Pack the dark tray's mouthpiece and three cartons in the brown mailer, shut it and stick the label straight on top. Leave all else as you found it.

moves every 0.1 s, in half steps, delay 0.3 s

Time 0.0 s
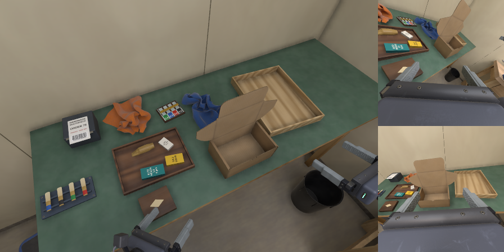C555 R593626316453531582587504549110e646589196 L490660284551534579584458465110e479581189

hold
B505498500
B516494501
R500500502 L500500502 B532488503
B544483504
B551480504
B550481503
B542485503
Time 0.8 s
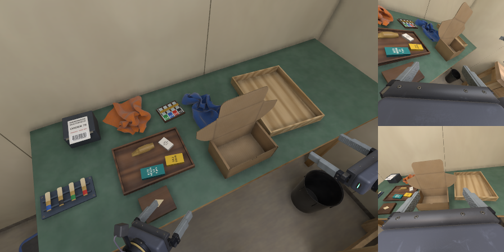C555 R591625324452530582587504549110e645589203 L489660292550534580584458465110e479581195

B528490502
hold
hold
hold
hold
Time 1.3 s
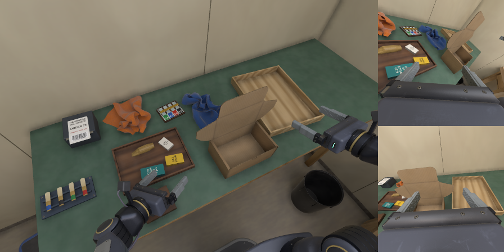C555 R588626348451531582586504550110e643589227 L486660314550535580584457466110e477581218

hold
hold
hold
R502498500500498500492 L500498500500500500493
R504498510498492498500 L490496512498506506500
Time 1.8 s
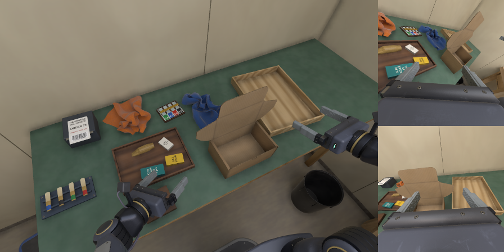C555 R588626347451531582587504550110e643589228 L486660313549534580584457466110e477581218

R508496520496482496478 L480494524498510512484
R512494534494470492500 L472492536496514516500
R518492542492462490474 L468492542496518518479
R520494546492458488500 L460490550496522520500
R520498544492458488488 L456492552496524522491
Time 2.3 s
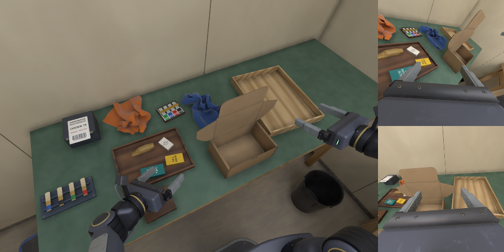C555 R589625349447533578584504555101e644588231 L484659316551537578584461464102e476582220

R520504540494458488500 L456498552494524524500
R518512538494460488493 L458506552496524526492
R518520534494460488500 L458514550496524524500
R518526532496458488494 L458522548498526524496
R518532530496458488500 L460528546498526524500
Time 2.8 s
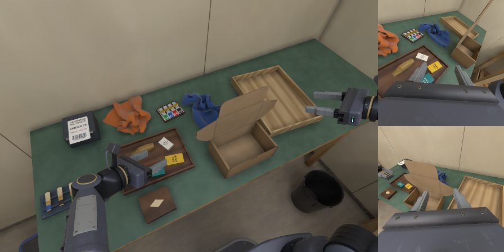C555 R594625361426544551557501582056e643582253 L473658329557552564581475448066e471586231

R518536528498460488494 L462532544498524522495
R518540528498460488500 L462536542498524522500
R518544528498458486494 L462542542498526522496
R518546528498458486500 L464542540498524522500
R518544524498460488497 L468536534500522518500
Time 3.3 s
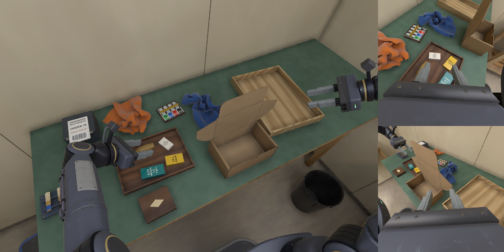C555 R598632369419554523527499596043e625578283 L463664341558564551573488432055e466596249

R518536520498466490500 L474530528500518516500
R514526514498474492500 L478524522500514512500
R506514508500486496500 L488514512500508508500
R502504502
L500498498
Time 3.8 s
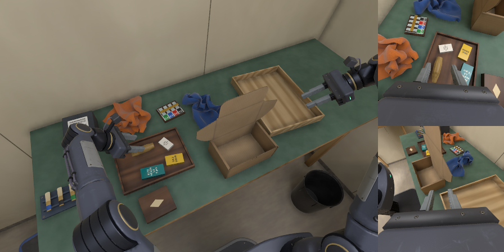C555 R603644377423564492490500599034e617589310 L454675351555575537557499418051e463610264

R500498496500500500500
L502502500500502500496
L514520506500508500500
L528538514500514500494
L536548518500516500500
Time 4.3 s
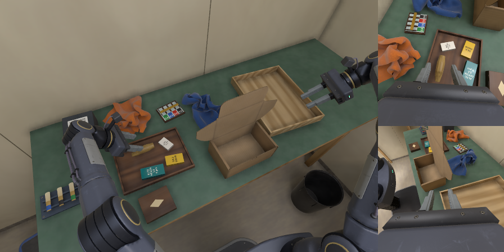C555 R604645378424564489486500599034e617592314 L453676352554577536555500417051e463613267

R500498498 L532546516500514500500
L524538510500510500500
L514530504502506500495
L510526502
L506526500500500500495
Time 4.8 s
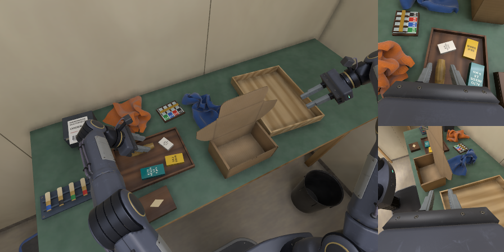C555 R604645378424564489486500599034e617592314 L459686356557577529545500411045e463620273

L504516500
L500506498500500500495
hold
L500498498500500500495
hold
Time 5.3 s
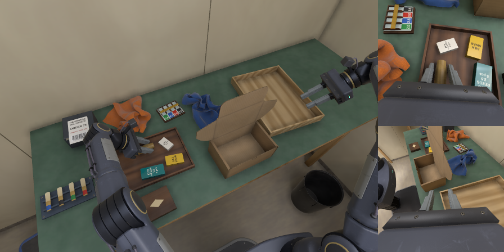C555 R604645378424564489486500599034e617592314 L461692357558577528544500410030e464623275

L500498498500500500495
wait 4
L500496496
hold
hold
hold
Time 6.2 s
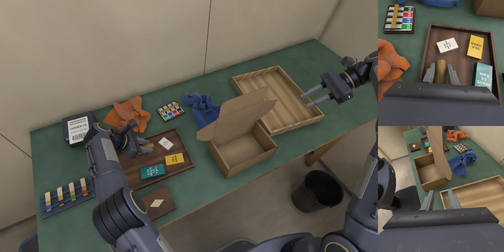C555 R604645378424564489486500599034e617592314 L461692357558577528544500410029e463623275

L500480496
L498456494
L500430490502496500500
L506420486502492498500
L528430478506482496500
L550444470508470494500
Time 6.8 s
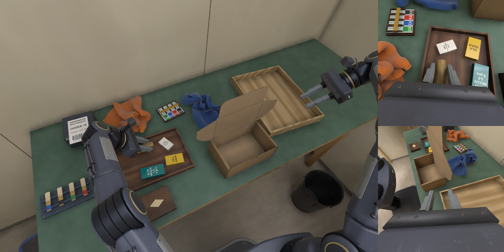C555 R604645378424564489486500599034e617592314 L461688357558577528544500410029e464621274

L570454460510462494500
L578462454510456492500
L586468452512452492500
L592468448512448490500
L594468444512448490500
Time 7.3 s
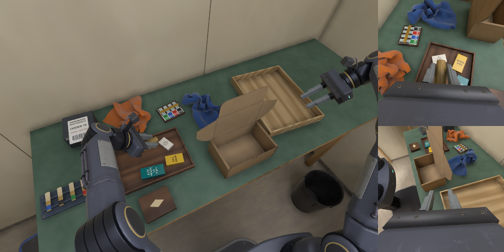C555 R604645378424564489486500599034e617592314 L469672351553573543561503421029e468600259

L598466442514446490500
L598468444512444492500
L598474454506444492500
L596480470502448492500e512492482
L598488492496452494500e516498526
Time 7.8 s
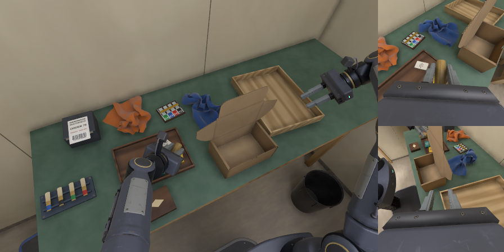C555 R604645378424564489486500599034e617592314 L493663339533562571589504455029e479582233

L594496510490456494500
L600502534482460494500
L600510552476462494500
L604518566470466494500
L602520572468468494500
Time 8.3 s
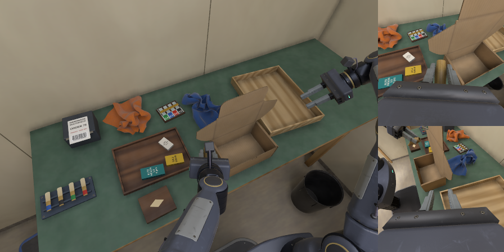C555 R604645378424564489486500599034e617593314 L518659334502561579600499499029e485579231

L598518570468470494500
L596516568470470494500
L586514562474474494500
L568510548480478496500
L538504528488486498500
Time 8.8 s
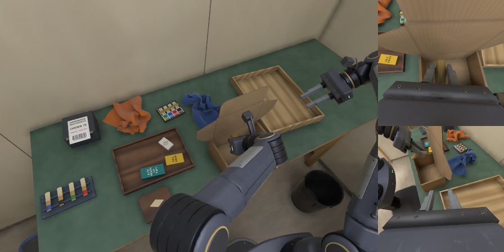C555 R604645378424564489486500599034e617592314 L544663351484580558596497529029e502588264

L514500510
L498496502
hold
L498498500
L498512502
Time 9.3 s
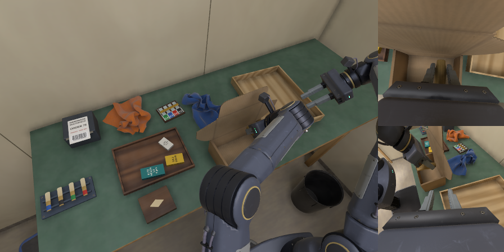C555 R604645378424564489486500599034e616592314 L559666361479589541590501544029e519601280

L496530504
L492552508502500498500
L490566510
L490572510
L490572510
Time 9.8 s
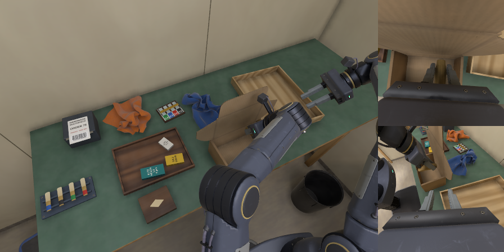C555 R604645378424564489486500599034e617592314 L558669362479588542590501544029e518602281

L494560506
L496548502
L498536500
L498526498500500500512
L498516498
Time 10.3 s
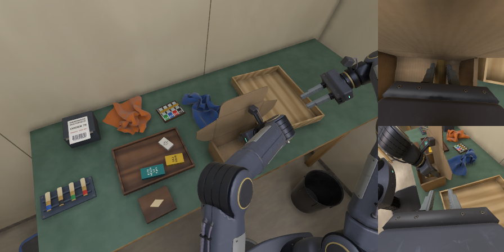C555 R604645378424564489486500599034e617592314 L556686365479588542590500544029e518608286

hold
hold
hold
hold
L500476498
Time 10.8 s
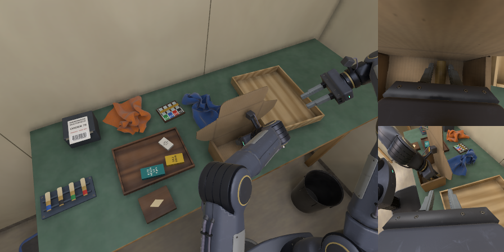C555 R604645378424564489486500599034e617592314 L556693366480588542590500544041e519611288

L500452496
L502422492
L500406484500498500500
L478406466502486500500
L448426448500474500505
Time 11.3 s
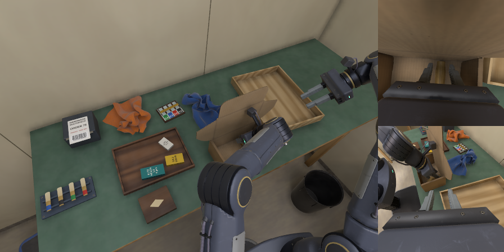C555 R604645378424564489486500599034e617592314 L556687365480588542590500544041e518609286

L414454434500462500500
L390478426500452502508
L378492422500448502500
L378494420500448502506
L374496418500446502500
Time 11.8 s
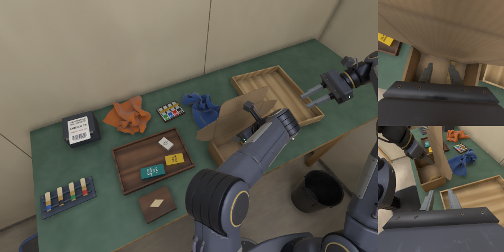C555 R604645378424564489486500599034e617592314 L544669354471588538579499561041e512597277

L378496418500446500505
L378496420500444500500
L374498424500444502500
L374506444500444502500
L372516466500442502500
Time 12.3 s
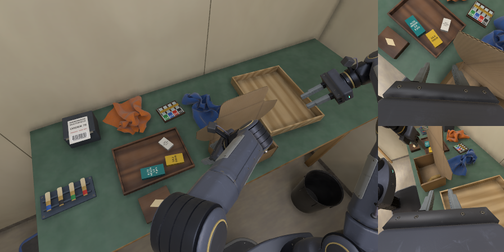C555 R604645378424564489486500599034e617592314 L514668334457588522543499590057e500587262

L376528500498442502500
L386538526498446502500
L404538536500454502500
L428530530500466502500
L462514518
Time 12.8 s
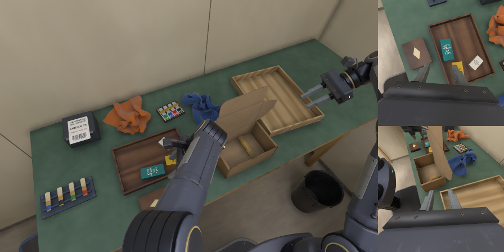C555 R604645378424564489486500599034e617592314 L482671326451587497494500600057e491587257

L488504504502496500500
L500498498502500500500
L500498498
hold
L496502498
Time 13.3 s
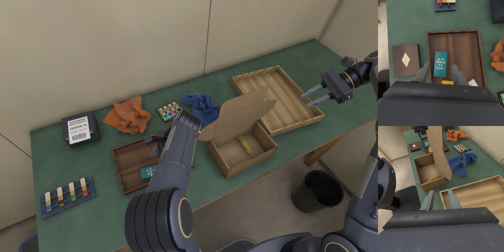C555 R604645378424564489486500599034e617592314 L470677331452587487474500597057e488594267

L484520494
L468538492500500500497
L460548490
L462548490500502500500
L472542492
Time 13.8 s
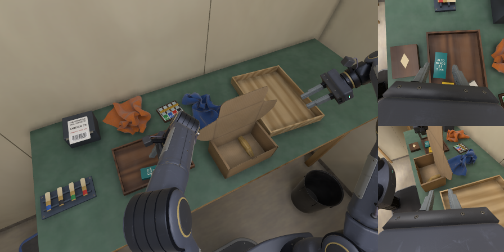C555 R604645378424564489486500599034e617592314 L468680330452587487474500597057e487595267

L482532496500502500497
L490526496
L492526496500500500497
L496516496
L498506496500500500497
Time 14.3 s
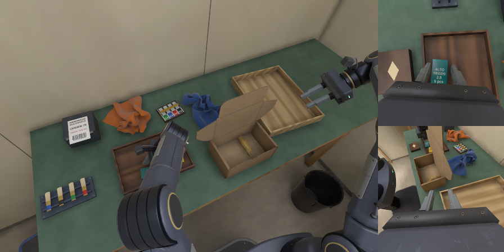C555 R604645378424564489486500599034e617592314 L461689329452587487475500597051e484598269

hold
L500498498502500500497
hold
L500498498500500500497
hold
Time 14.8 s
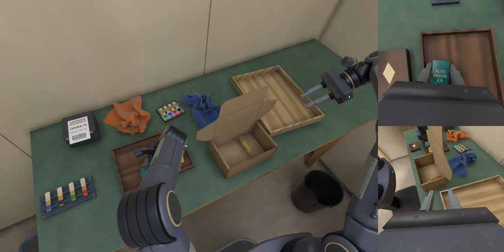C555 R604645378424564489486500599034e617592314 L460693329451586487475500597042e483600270

L500498498500500500497
hold
L498498498500500500497
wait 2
L502478498
L506456500
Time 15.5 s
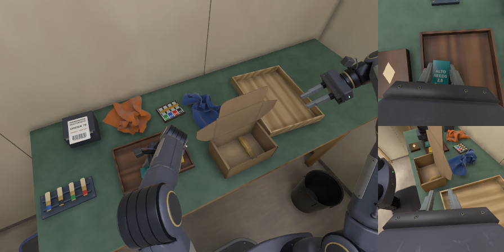C555 R604645378424564489486500599034e617592314 L460693329451586487475500597041e483600270

L516430502502504500500
L530424502500510498500
L558430506500524498500
L586444510500538498500
L610460512500550500500
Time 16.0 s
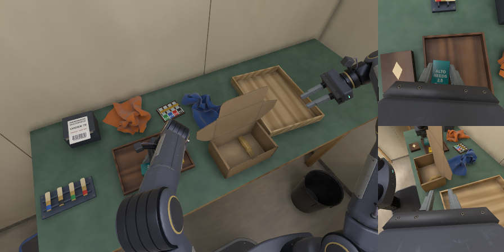C555 R604645378424564489486500599034e617592314 L462683329451587489477500597041e484597268

L620470512500556500500
L624474512500558498500
L628474514500560498500
L626474518500560498500
L622478522500558498500
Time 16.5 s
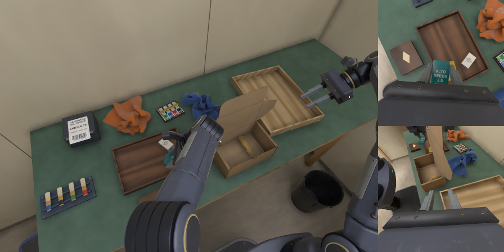C555 R604645378424564489486500599034e617592314 L487672333451587507515500599041e490589261

L622482530500558498500
L622486540500560498500
L616492554500558498500
L610496564498558498500
L590498558498548498500
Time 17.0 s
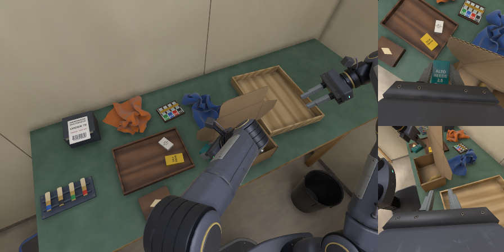C555 R604645378424564489486500599034e617592314 L519666340462588530563500578041e498587261

L566498546500536498500
L534498524502520498500
L512498508
hold
hold
